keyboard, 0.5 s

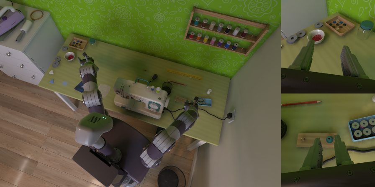R 369 1387 536, 11 71 70, 99 1 -16, 28. L -470 1289 880, -54 41 73, 84 27 47, 56. Base. Camera 1464, 0 92 40, 100 1 0

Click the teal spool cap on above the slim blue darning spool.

R> d3 f27 w23 x7
